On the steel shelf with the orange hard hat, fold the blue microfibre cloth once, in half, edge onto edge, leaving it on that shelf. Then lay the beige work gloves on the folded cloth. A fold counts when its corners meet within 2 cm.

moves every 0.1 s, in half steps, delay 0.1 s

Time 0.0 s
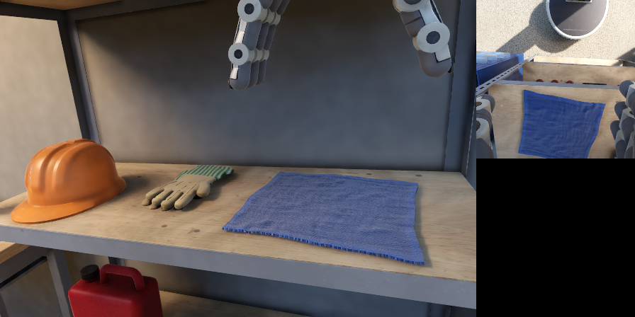C516 R527502337500600500405500532152t500408676i530590678m500590678r470590678e457422268

hold
R499506497504508499500
R497518490511522498500
R496524488514542497500
R497524490511560500500
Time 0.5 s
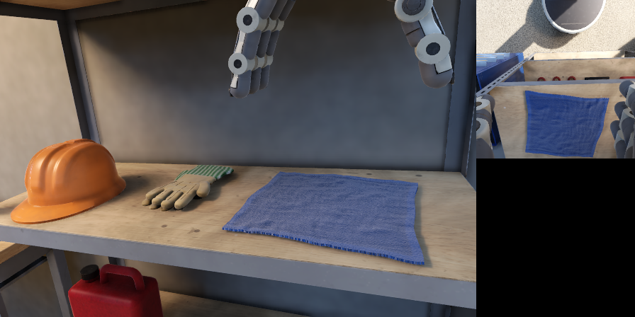C516 R527505335502600506413499549152t500408676i530590678m500590678r470590678e454422265

R498522495508568503500
R500520500507572505500
R501516498505566504500
R499512497502554505500
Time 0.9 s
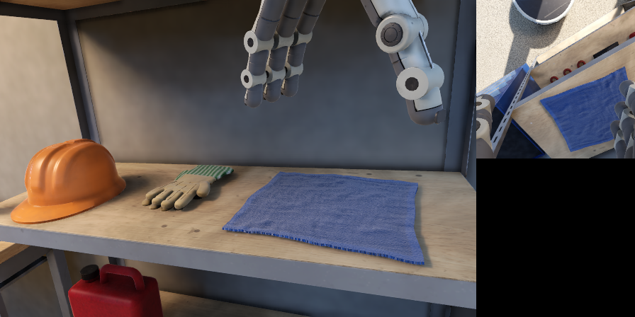C516 R527509335504599510449493586152t500408676i530590678m500590678r470590678e452422263

R500506500501536504500
hold
hold
hold
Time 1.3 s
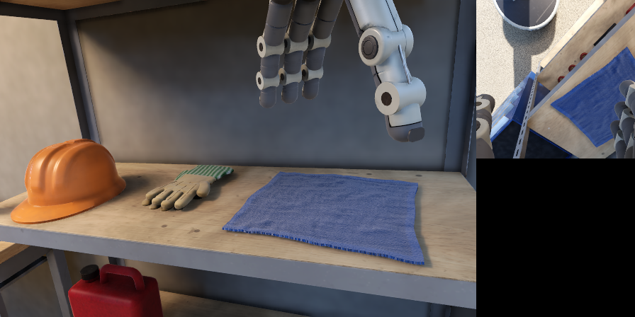C516 R527510335503600509464492593152t500408676i530590678m500590678r470590678e452422264

R500500500
R500508500e498508499
R500520500e498520499
R500532500e498534499
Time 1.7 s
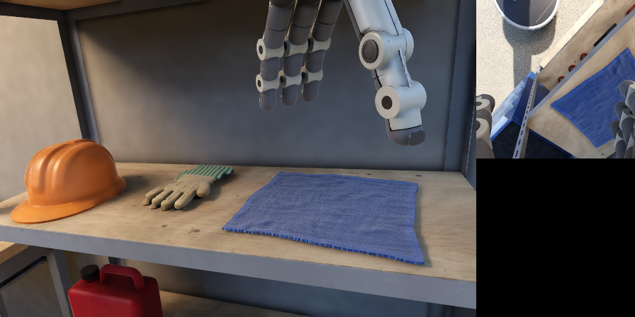C516 R527513335503599509464492593152t500408676i530590678m500590678r470590678e452424264

R500544500e498540499
R500552500e500542500
R500550500e500542500
R500544500e499542497
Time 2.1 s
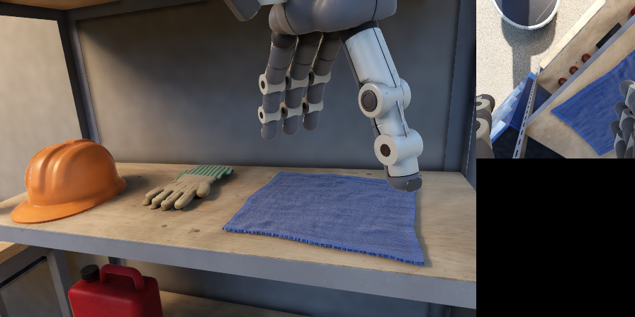C516 R527523335503599509464492593152t500408676i530590678m500590678r470590678e452433264

R500542500e499542497
R500540500e498542499
R500540500e498542499
R500542500e499542497
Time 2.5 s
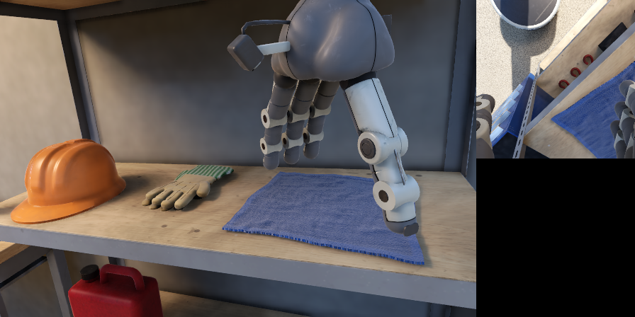C516 R527533335503599509464492593152t500408676i530590678m500590678r470590678e452442264

R498542499e499542497
R500540500e498542499
R500542500e498542499
R500542500e498542499
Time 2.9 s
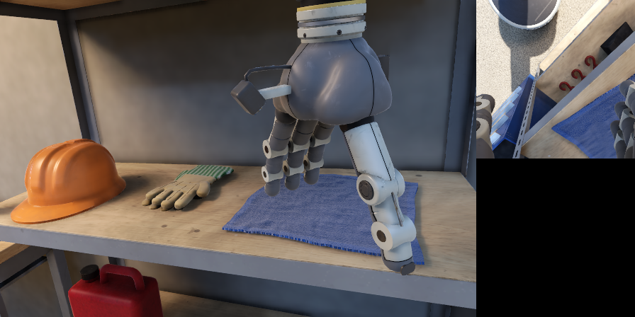C516 R527541335503599510464492593152t500408676i530590678m500590678r470590678e452450264

R500534500e497542497
R500520500e497534497
R500508500
hold
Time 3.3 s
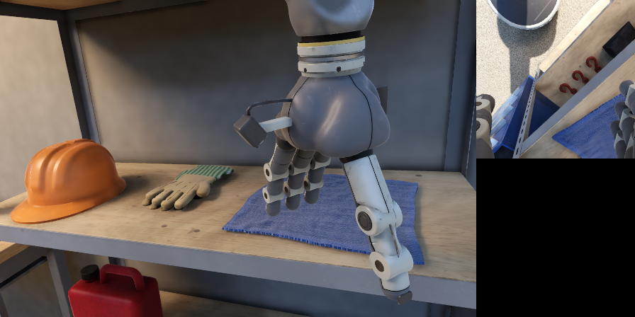C516 R526547335503599510464492593152t500408676i530590678m500590678r470590678e452458264

hold
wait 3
Ri500506497r500506497
Ri500517492r500517492
Ri500522488r500522488
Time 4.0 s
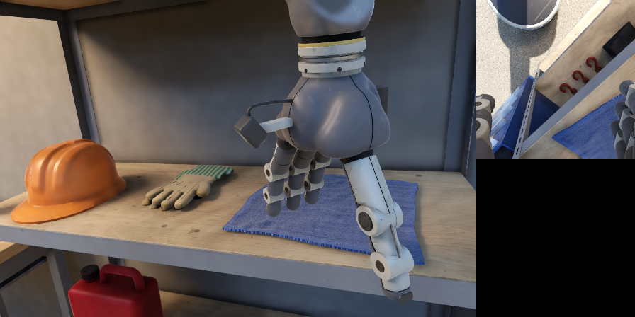C516 R527547335503600509464492593152t500408676i530593677m500590678r470593677e452459264

Ri500523487r500523487
Ri500518488r500518488
Ri500514489r500514489
hold
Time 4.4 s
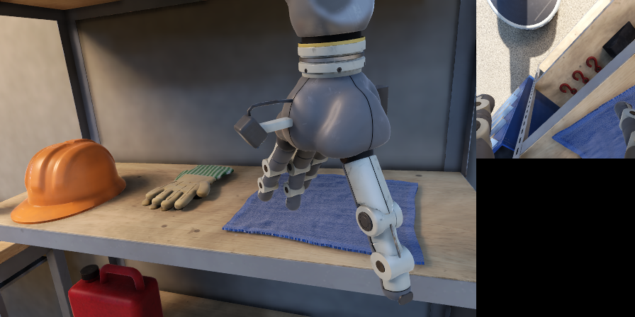C516 R527547335503599509464492593152t500407676i530617664m500590678r470617664e452459264

hold
R505502504502520501500t500504500m500496500
R511504510501542503500t500512500m500488500
R517506517501558503500
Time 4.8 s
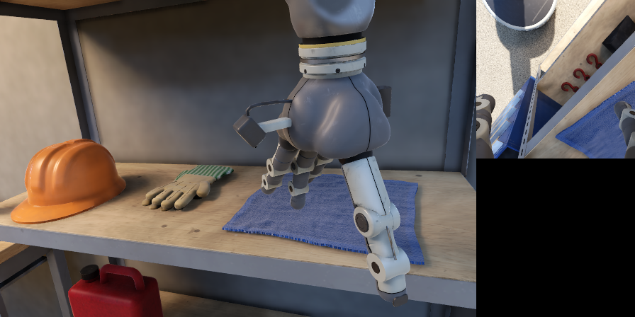C516 R528548336504599510479492597151t500412676i530621661m500585679r470621661e453459265

R522508521503572503500t500510499m500489499
R525510520505580504500t500508499m500490499
R525508520505582504500t500508500m500489500
R524508522505582504500t500507500m500488500
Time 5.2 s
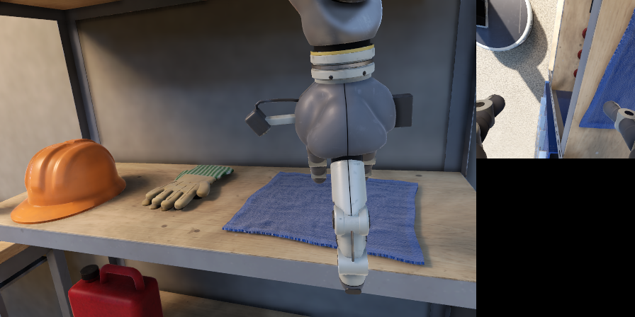C516 R532549340506599509530490595127t500422676i530621661m500572678r470621661e456459268

R524510522505582504500t500507500m500487500
R524508522506582502500t500507500m500488500
R524508522508582503500t500508500m500488500
R522508521508582503500t500508500m500488500
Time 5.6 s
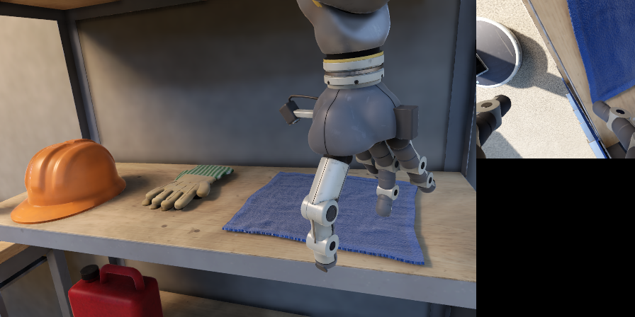C516 R539551345509599508585488551103t500431676i530621661m500557678r470621661e462459274

R522510521508582503500t500509500m500488500
R524508522508582501500t500509500m500488500
R524508522510582502500t500510500m500489500
R522508521510582502500t500510500m500495500
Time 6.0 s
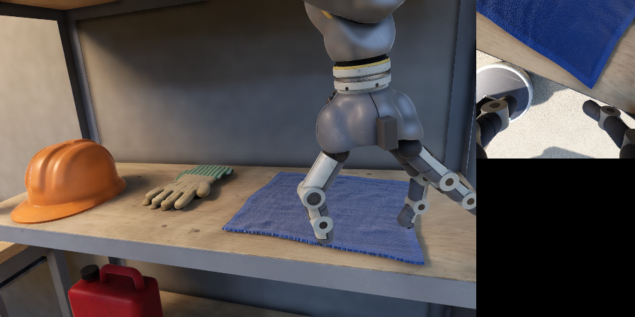C516 R544553350512599507599489489080t500440676i530621661m500543678r470621661e466460279

R522508521510582502500t500510500m500496500
R524510522510582502500t500509500
R524510522512582502500t500511500
R523508519512578502500t500501500
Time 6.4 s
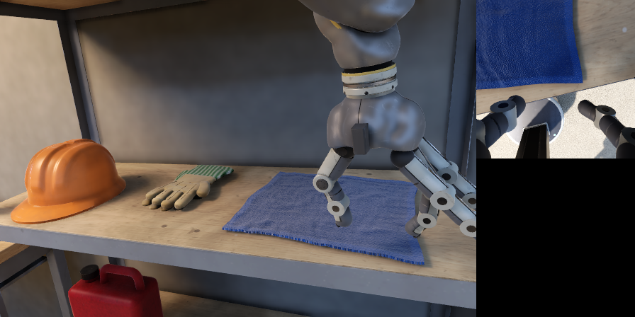C516 R549555355514599506573494432066t500451676i530621661m500540678r470621661e470462284

R519506518510572502500t500503499i500503497m500493499r500503497
R514506514508558501500t500503500i500504496m500499500r500504496
R511506510506542500500t500505500m500501500
R506502507504522499500t500505500
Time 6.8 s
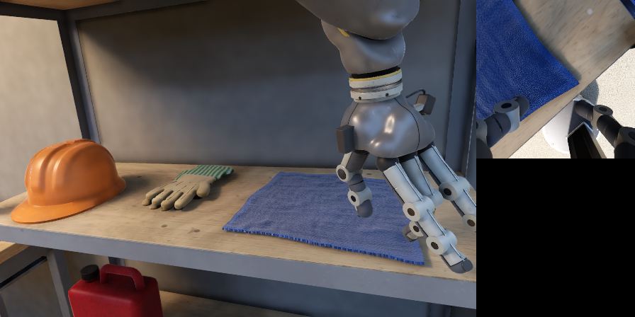C516 R553557357516599506538499408060t500453676i530620661m500536678r470620661e472463287

Rt500501500m500499500
Rt500505499i500502498m500491499r500502498
Rt500502500i500505496m500497500r500505496
R503502499t500502500m500503500
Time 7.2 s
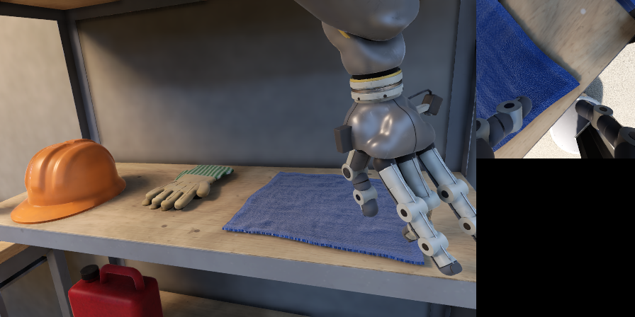C516 R553557358516598506533501405054t500457676i530619662m500534678r470619662e473463288

R513518505i500505496r500505496
R524536511i500504496r500504496
R527542512498502499500i500502498r500502498
R524536509
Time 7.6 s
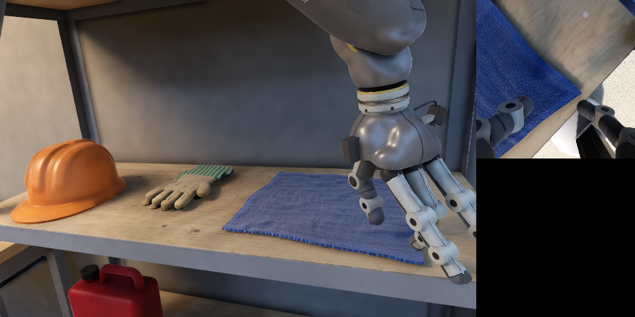C516 R557562359516599506533500405057t500458676i530623658m500539678r470623658e475464291

R513520505
hold
hold
hold
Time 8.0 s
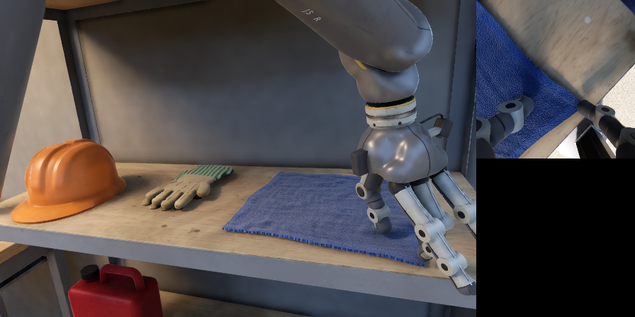C516 R559566360517598505532500405057t500458676i530624657m500539678r470624657e478466294

hold
R500504500
R499508497
R499512497
R499510497
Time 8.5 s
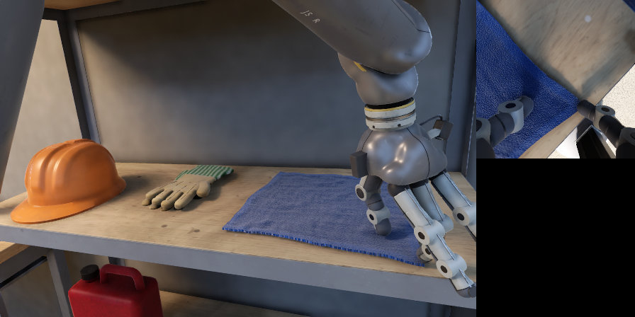C516 R559567360517598505532500405057t500458676i530624657m500539678r470624657e478466294

R499510497
R499512497
R500500500
Rt500501500
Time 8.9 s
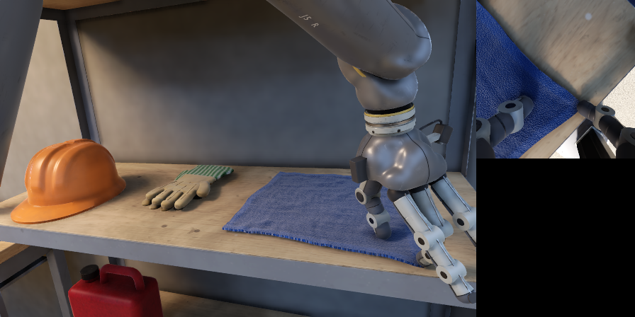C516 R559568360517598506532500405057t500458676i530624657m500539677r470624657e478466294

R499502502500500500500m500500501
hold
hold
hold
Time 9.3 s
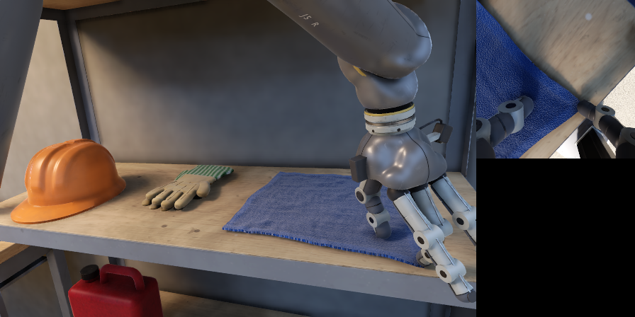C516 R559568360517598506532500405057t500459676i530624657m500539678r470624657e478466294

R499502502t500506500m500494500
R498504506t500512500m500488500
R496504511t500512500m500488500
R495506513t500512500m500487500
R495506513t500512500m500488500
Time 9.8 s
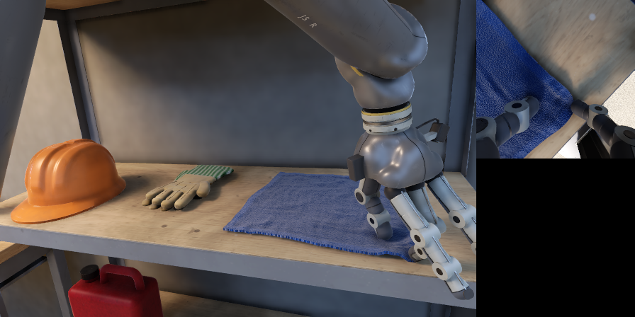C516 R558568362517598506532500405035t500469676i530624657m500528678r470624657e478466295

R496504511t500512500m500488500
R496504511t500506500m500497500
R496506511t500506498i500498502m500492497r500498502
R497506509t500509497i500493506m500486495r500493506
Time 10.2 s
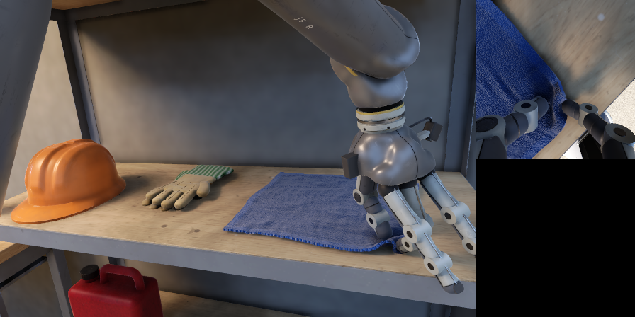C516 R557568364517598506532500405016t500479675i530624657m500518678r470624657e478467296

R497504509t500511496m500482493
R497502508i500492506r500492506
R499502504i500492506m500489496r500492506
Rt500507498i500492506r500492506
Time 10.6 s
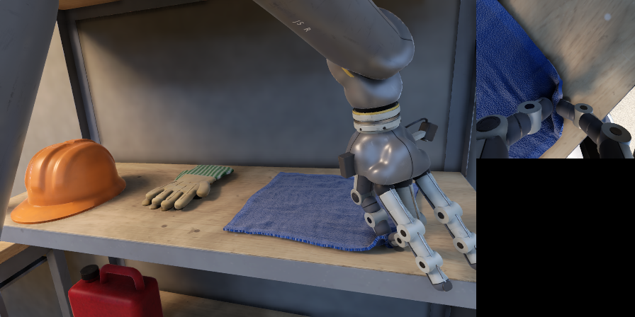C516 R557568366517598506532500405003t500484674i530615665m500510675r470615665e479467297

Ri500492505r500492505
Ri500492505r500492505
Ri500492505r500492505
Rt500508498i500492505r500492505
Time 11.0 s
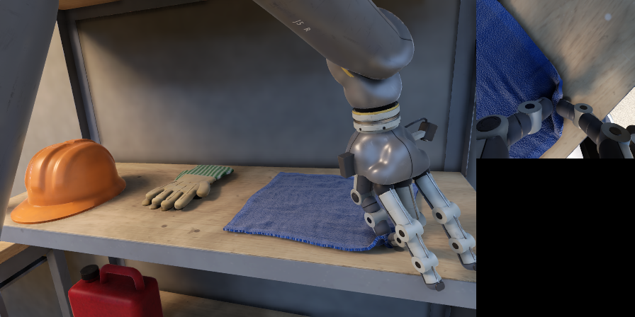C516 R557568366517598506532500405003t500484674i530607670m500510675r470607670e479467297

Ri500492504r500492504
Rt500508497i500495502m500488495r500495502
Ri500497501m500487495r500497501
Ri500496502r500496502
hold
R500496500501498498500
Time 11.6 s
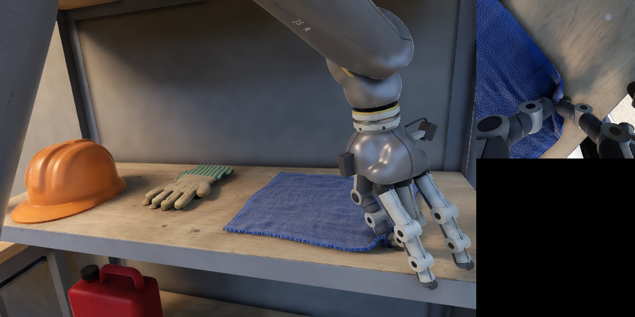C516 R557568366517598506532500405003t500485674i530597675m500511676r470597675e479467297

R497482501504496495500t500508497
R491464501508490490500
R485442501514484484500
R480428503516476480500
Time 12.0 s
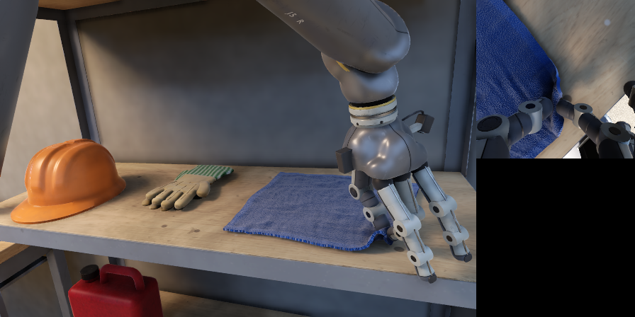C516 R556564366520597510536502407003t500484675i530595677m500510676r470595677e476465293

R472424507515470478500
R464428512514464480500
R453438517511456481500m500487495
R446450521506450483500
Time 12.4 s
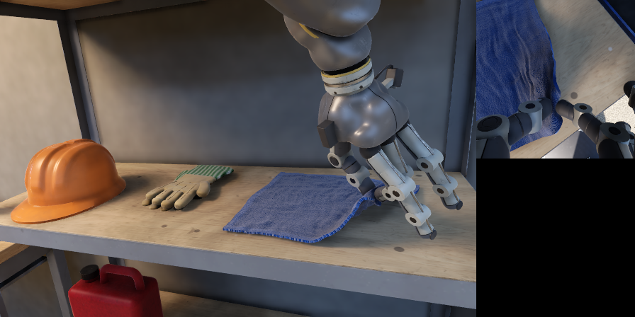C516 R549546369532590529560505420003t500484675i530595677m500510676r470595677e462459276

R440468525502448488500
R436484530499446491500t500510497
R434496529496444492500
R434508529493442495500t500510496
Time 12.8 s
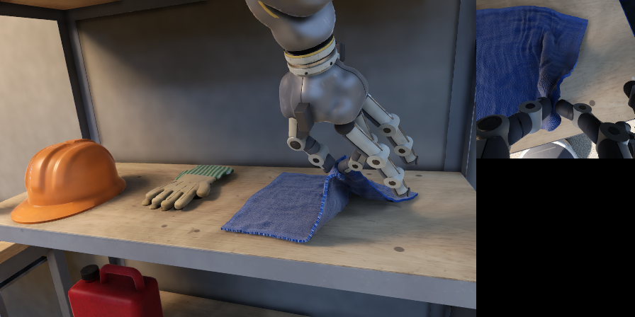C516 R535540375526587542587498451003t500484675i530595677m500510676r470595677e457459270

R438520529488442498500t500510496m500486495
R447530529483444500500
R454542528479448505500
R462550522476456508500t500511496m500486494
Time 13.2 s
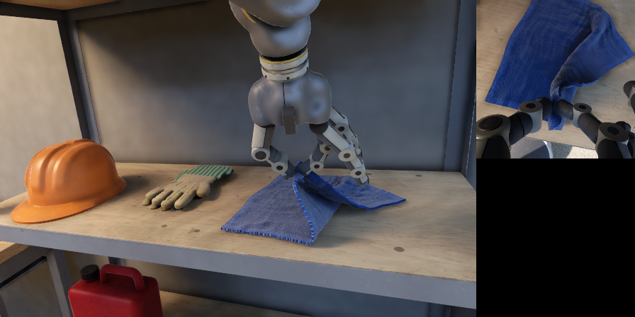C516 R523544381511590542599493488002t500484676i530595677m500509676r470595677e459459274

R475548516476466508500
R486536510480478508500
R495518502
R501504498497498501500t500512495
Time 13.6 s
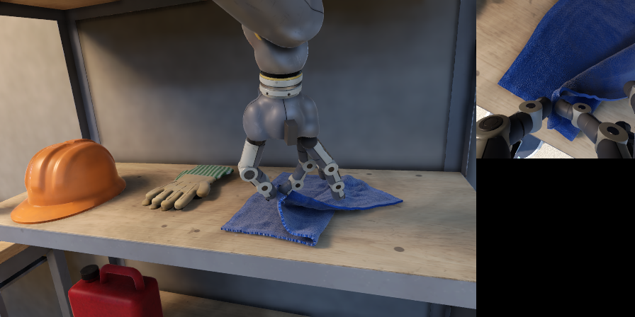C516 R516555384496597526599500516002t500484676i530595677m500509676r470595677e466462287

R501498498
hold
hold
hold
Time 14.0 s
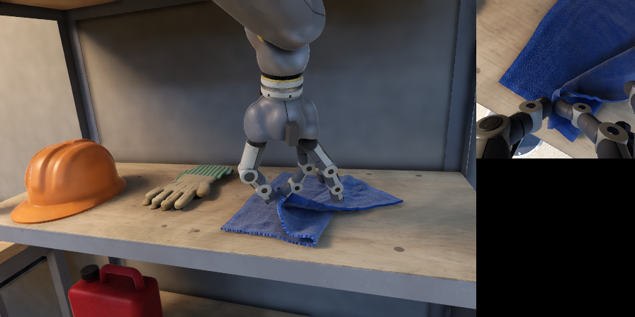C516 R516555384496597525599500516002t500484676i530595677m500509676r470595677e467462287

R485506505502502501500
R470516512502504501500
R465526513500504500500
R470530512
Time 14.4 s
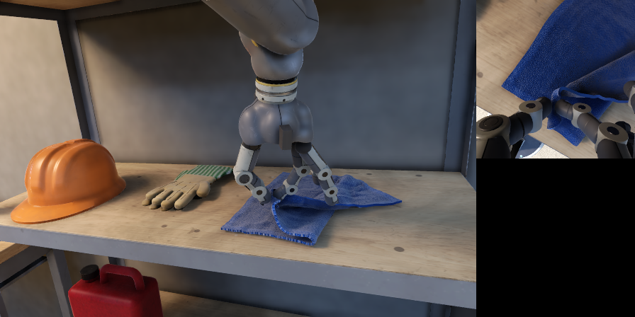C516 R512557386496596526599501514002t500484676i530595677m500509676r470595677e466462287

R479532510500502500500
R485528505
R492514504
R497504501
